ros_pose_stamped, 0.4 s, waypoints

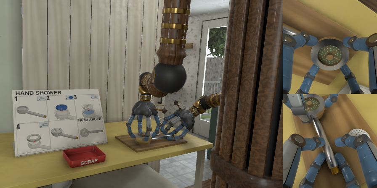R 574 6 46, 10 76 -64, 64 -55 -54, 40, tips 0 -30 179, 30 0 179, 0 30 179, -30 0 179. L 534 158 59, 0 0 -100, -100 5 0, 86, tips 0 53 178, 53 1 178, 0 -53 178, -53 0 178. Camera -520 546 416, 94 -32 -13, -32 -95 6
right_pose: {position: {x: 0.5740, y: 0.0061, z: 0.0455}, orientation: {x: -0.858, y: -0.289, z: -0.189, w: 0.379}}
right_gripper: {position: 0.0398}
right_thumb: {thumb_x: 0.0000, thumb_y: -0.0298, thumb_z: 0.1792}
right_index: {index_x: 0.0296, index_y: 0.0000, index_z: 0.1787}
right_middle: {middle_x: -0.0001, middle_y: 0.0296, middle_z: 0.1791}
right_ring: {ring_x: -0.0297, ring_y: 0.0000, ring_z: 0.1786}
left_pose: {position: {x: 0.5336, y: 0.1576, z: 0.0588}, orientation: {x: -0.688, y: 0.726, z: 0.002, w: 0.001}}
left_gripper: {position: 0.0860}
left_thumb: {thumb_x: 0.0000, thumb_y: 0.0530, thumb_z: 0.1779}
left_index: {index_x: 0.0528, index_y: 0.0013, index_z: 0.1781}
left_middle: {middle_x: 0.0004, middle_y: -0.0526, middle_z: 0.1777}
left_ring: {ring_x: -0.0527, ring_y: 0.0000, ring_z: 0.1779}

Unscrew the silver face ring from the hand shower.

right_pose: {position: {x: 0.5739, y: 0.0064, z: 0.0453}, orientation: {x: -0.859, y: -0.288, z: -0.189, w: 0.379}}
right_gripper: {position: 0.0249}
right_thumb: {thumb_x: 0.0000, thumb_y: -0.0296, thumb_z: 0.1792}
right_index: {index_x: 0.0297, index_y: 0.0000, index_z: 0.1793}
right_middle: {middle_x: -0.0051, middle_y: 0.0256, middle_z: 0.1771}
right_ring: {ring_x: -0.0229, ring_y: 0.0029, ring_z: 0.1766}
left_pose: {position: {x: 0.5334, y: 0.1581, z: 0.0591}, orientation: {x: -0.907, y: 0.421, z: 0.003, w: -0.001}}
left_gripper: {position: 0.0715}
left_thumb: {thumb_x: 0.0000, thumb_y: 0.0443, thumb_z: 0.1755}
left_index: {index_x: 0.0376, index_y: -0.0003, index_z: 0.1738}
left_middle: {middle_x: -0.0004, middle_y: -0.0379, middle_z: 0.1734}
left_ring: {ring_x: -0.0376, ring_y: 0.0005, ring_z: 0.1738}
